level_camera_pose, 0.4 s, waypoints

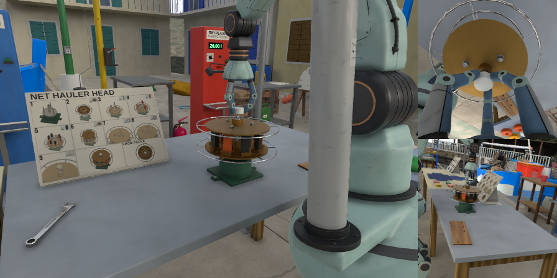R 94 173 852, 2 100 -2, 59 0 81, 27, tips 0 -24 145, 12 8 145, -22 14 146. Base. Camera 403, 1 31 95, 100 -2 0
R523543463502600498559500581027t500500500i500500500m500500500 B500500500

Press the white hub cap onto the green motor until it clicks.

R523545463502600500559498580012t500516493i481493489m524485487
